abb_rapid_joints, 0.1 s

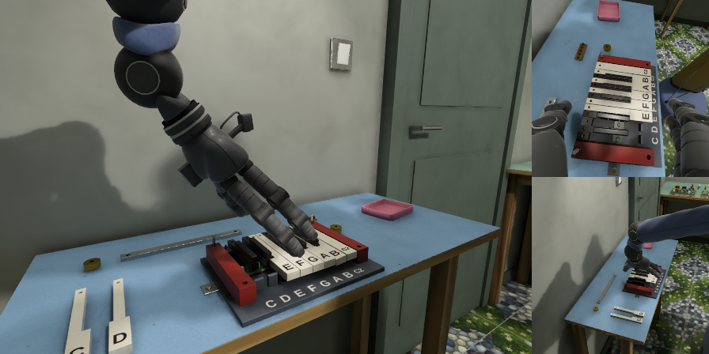R joints 102 -7 113 107 53 38 62, 471 -641 891, -57 -9 -81, -22 97 5, 152, tips 0 -92 176, 15 89 178, -15 91 178. Torso joints 665. Base. Camera 608 -241 1047, -33 -92 -20, -94 34 -1
MoveAbsJ [101.7,-6.9,113.1,107.3,52.6,38.1,62.2], vmax, fine, tool0;
g_MoveTo 152.3;
Set_thumb [0.0,-92.4,176.3];
Set_index [15.2,89.5,178.5];
Set_middle [-15.2,90.5,178.2];
Set_torso [665.3];
Set_base [0.0,0.0,0.0];

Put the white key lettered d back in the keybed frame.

MoveAbsJ [102.9,-6.7,114.7,102.8,53.7,41.7,66.7], vmax, fine, tool0;
Set_thumb [0.0,-91.9,176.8];
Set_index [15.2,89.9,178.3];
Set_middle [-15.2,90.9,177.5];
